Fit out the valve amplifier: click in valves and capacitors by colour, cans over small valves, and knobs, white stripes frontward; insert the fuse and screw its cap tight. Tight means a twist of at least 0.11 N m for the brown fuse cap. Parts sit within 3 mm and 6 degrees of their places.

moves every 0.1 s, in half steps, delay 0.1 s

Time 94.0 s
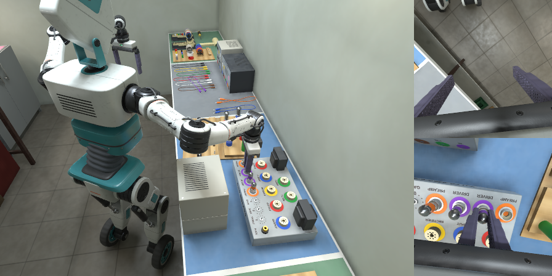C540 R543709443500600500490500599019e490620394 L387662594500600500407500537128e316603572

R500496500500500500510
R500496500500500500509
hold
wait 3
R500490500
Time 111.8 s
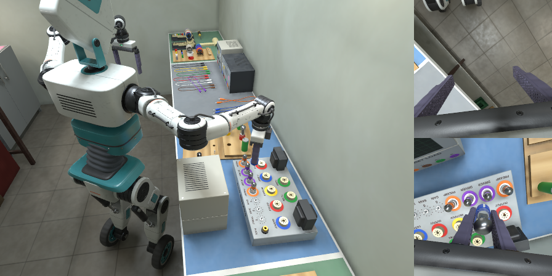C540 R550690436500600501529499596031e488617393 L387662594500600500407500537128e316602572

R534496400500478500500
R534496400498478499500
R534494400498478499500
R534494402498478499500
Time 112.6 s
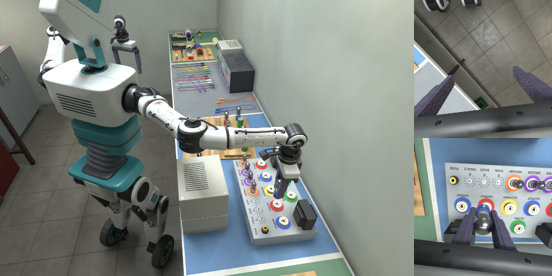C540 R564689394500600501499499600031e490619393 L387662594500600500407500537128e316602572

R521544450
R515552468498496500500
R509552486
R503544497
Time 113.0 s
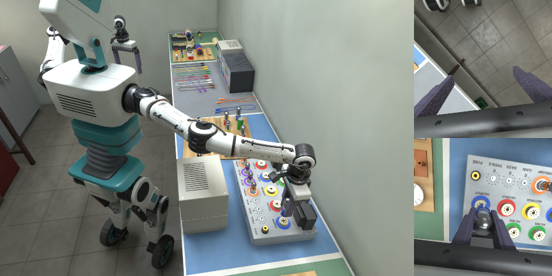C540 R569698380500600501490499599031e497625399 L387662594500600500407500537128e316602572

R500524500
hold
R500502502
hold
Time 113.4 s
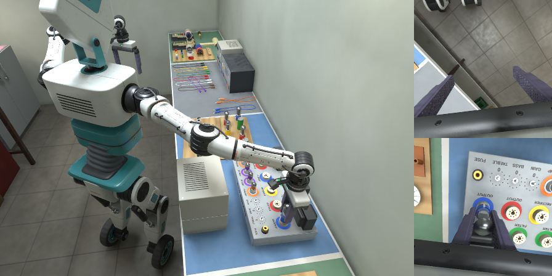C540 R569703379500600500489500599031e498628399 L387662594500600500407500537128e316602572

hold
R500502502502498500500
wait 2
R500502502500500500500
hold
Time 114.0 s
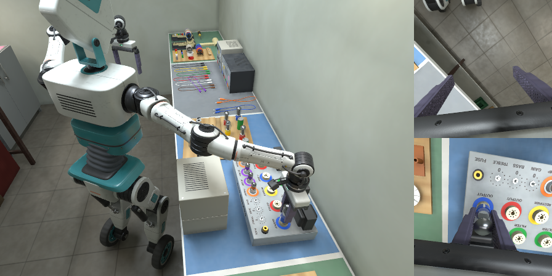C540 R569704379500600500489500599031e498628399 L387662594500600500407500537128e316602572

hold
R500512500
R500522502
R500526502
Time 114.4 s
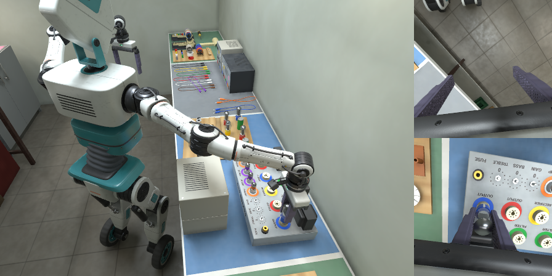C540 R569704379500600500488500599031e498628399 L387662594500600500407500537128e316602572

R500532502
R502528501
hold
hold
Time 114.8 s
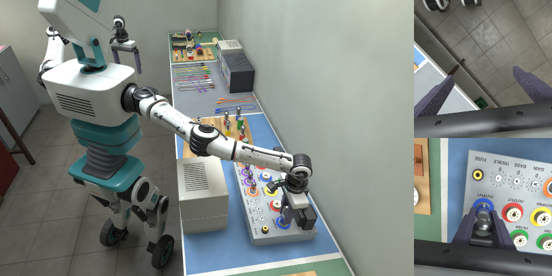C540 R569706379501600500489500599031e498630400 L386662594500600500407500537128e316602572

R500512502
R500500500
R500496502
hold
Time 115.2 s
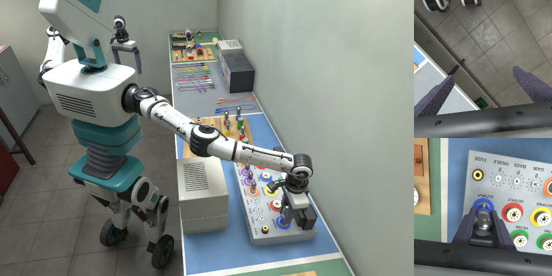C540 R569706379500600500489500599031e497629399 L387662594500600500407500537128e316603572

hold
hold
R500496502500500500510
R500496502500500500509
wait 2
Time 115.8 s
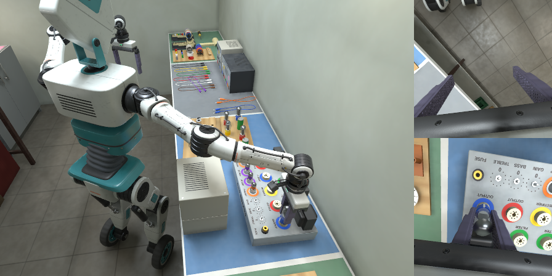C540 R569706379500600500489500599031e498629399 L387661594500600501407500537128e316602572

hold
hold
R500490498
R500468498
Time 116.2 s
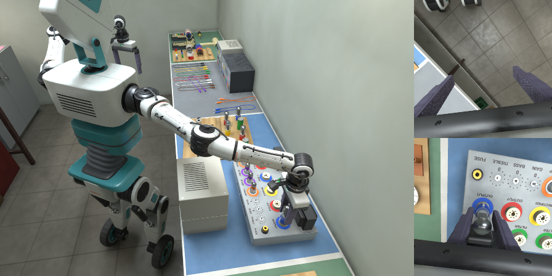C540 R570705379500600500488500599040e498629399 L387662594500600500407500537128e316602572

R500442498
R498422500
R499416502
R497422507
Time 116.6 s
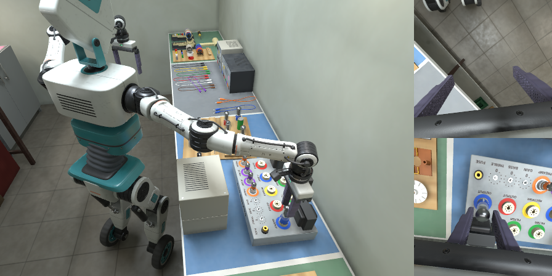C540 R569691379500600500489500599040e497624399 L387662594500600500407500537128e316602572

R495438522
R492456545
R488472571
R483488594
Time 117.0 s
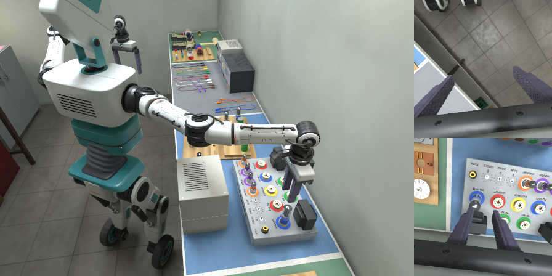C540 R568679386500600500489500599040e495617397 L387662594500600500407500537128e316602572

R482498605502500500503e480488486
R480504609
R481506611502500501504
R481506611
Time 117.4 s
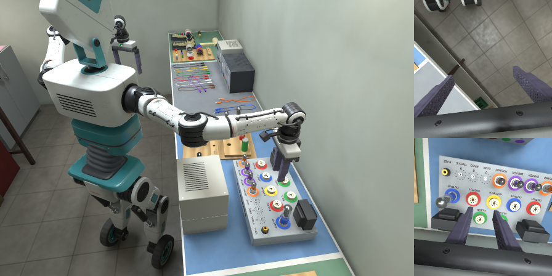C540 R564678409500600500489500599044e490615394 L387662594500600500407500537128e316602572

R481508611
R481508611
R483506611500500500503
R482506609
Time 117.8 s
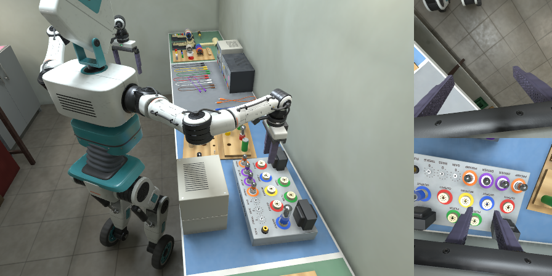C540 R560680434500600500489500599047e493614397 L387662594500600501407500537128e316602572

R480506609
R480506609502500501500
R480506609
R481508611
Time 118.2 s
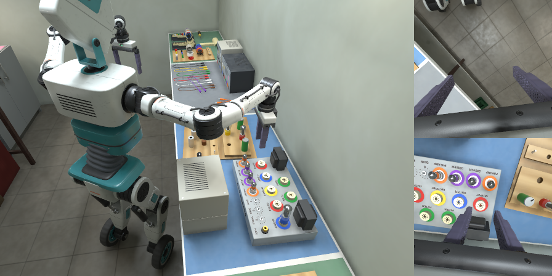C540 R556681458500600500489500599047e501616404 L387662594500600501407500537128e316602572

R481508611
R482506609
R482506609
R481508611
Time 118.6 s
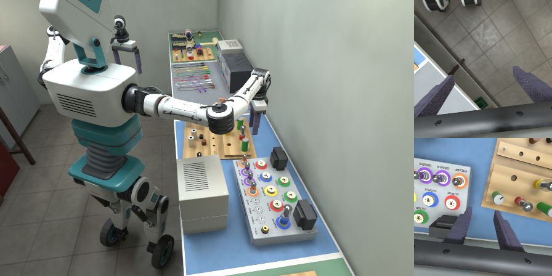C540 R552683482500600500489500599047e511621417 L387662594500600501407500537128e316602572

R482514607
R483522603
R486534588
R489546566
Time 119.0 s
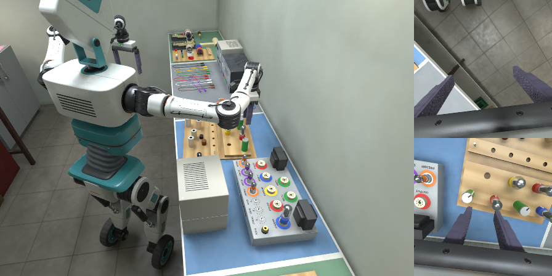C540 R548686502500600500489500599047e518629434 L387662594500600501407500537128e316602572

R493552541
R498550517
R500538502
hold
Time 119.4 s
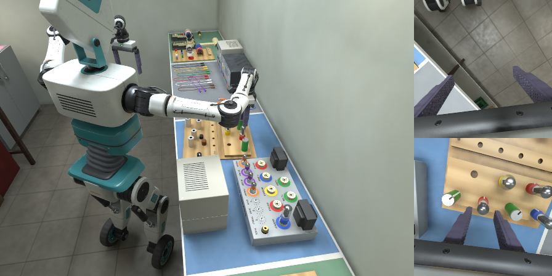C540 R546697512500600499489500599047e520634442 L387662594500600500407500537128e316602572

R500502500
hold
hold
R500518500
R500538500
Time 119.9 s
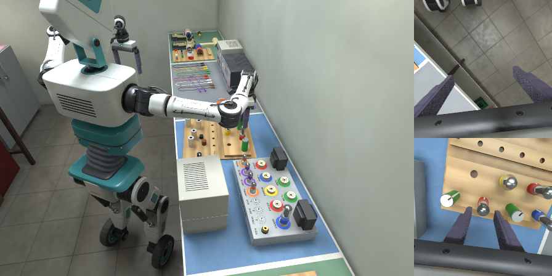C540 R546698512500600500489500599047e520634442 L387662594500600500407500537128e316602572

R500554502e500502502
R499562502
R499566502
R500566498
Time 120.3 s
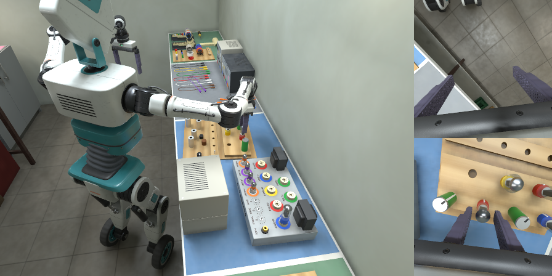C540 R546709512500600500489500599047e520635442 L387662594500600500407500537128e316602572

R502554500
R500540500
R500522500
hold
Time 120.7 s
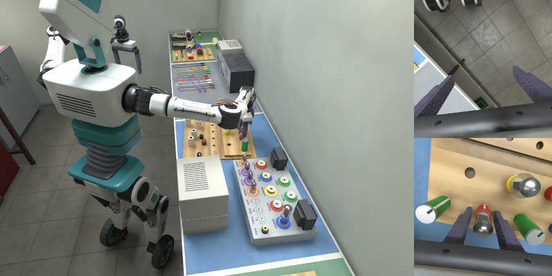C540 R546721512500600500488500599047e520638444 L387662594500600500407500537128e316602572

hold
R500498500500500500460
R500498500500500500460
R500500502500500500460
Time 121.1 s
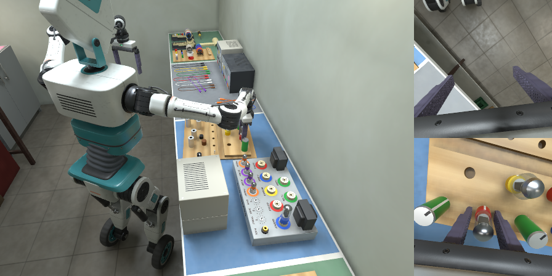C540 R546722512500600500489500599043e520638444 L387662594500600500407500537128e316602572

R500500502500500500467
hold
R500500500
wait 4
R500478500
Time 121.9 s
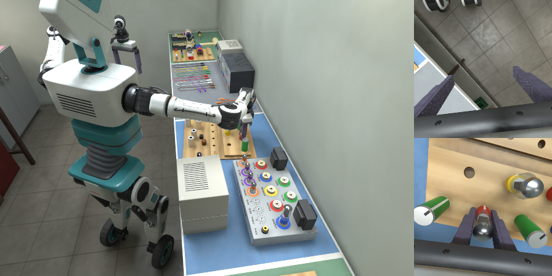C540 R546722512500600500489500599031e520638444 L387662594500600500407500537128e316602572

R500454498
R500436492
R502428483
R505430470
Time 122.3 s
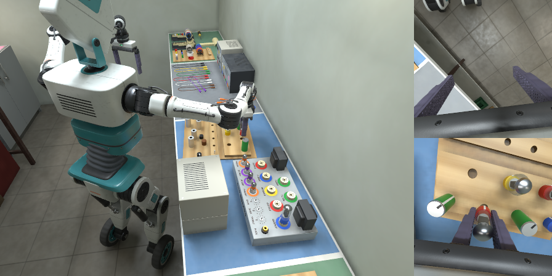C540 R546711511500600500489500599031e520636442 L387662594500600500407500537128e316602572

R508436455
R512446438
R515454423
R516462410500498500500
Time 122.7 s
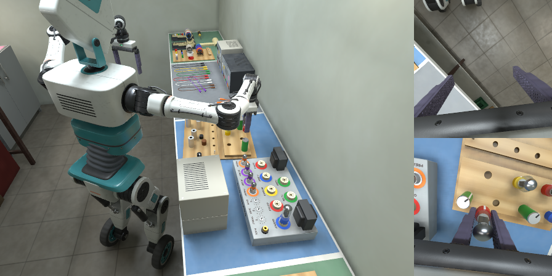C540 R548698500500600500489500599031e518629433 L387662594500600500407500537128e316602572

R516470404
R519480397e463464431
R520486393500498502500e460468435
R520492391e460472442
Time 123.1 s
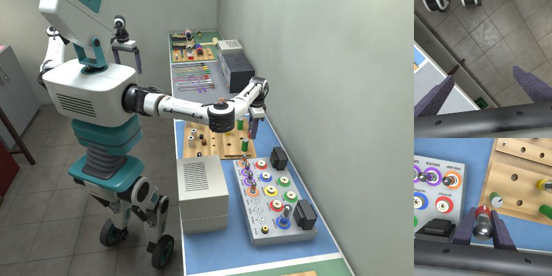C540 R552692478500600501487499599031e511620418 L387662594500600500407500537128e316602572

R520494391498498500500
R520496391
R521500390
R521500388498498499500
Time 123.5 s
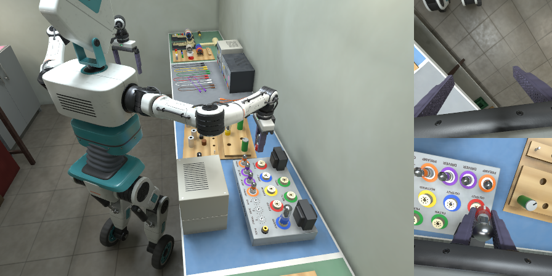C540 R557691454500600500486499599031e502614406 L387662594500600500407500537128e316602572

R521500390
R520498391500498500500
R520498391
R521500390
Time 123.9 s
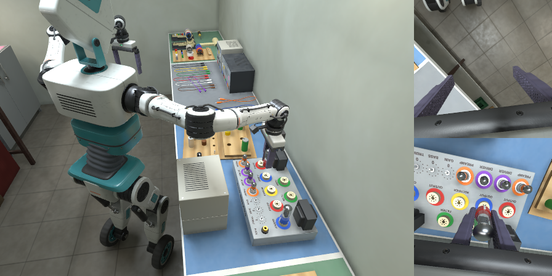C540 R561691430500600501485499599031e495612399 L387662594500600500407500537128e316602572

R521502390498498499500
R518508395
R516518402498498500500
R516532426
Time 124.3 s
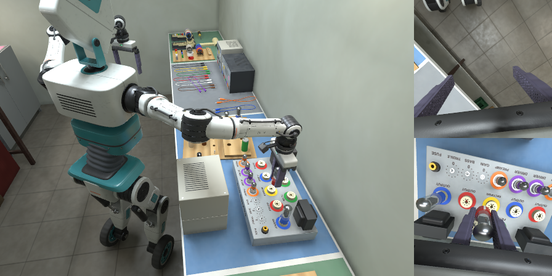C540 R566693407500600501484499599031e492613396 L387662594500600500407500537128e316602572

R511544452
R505548478
R501544494
R500526500
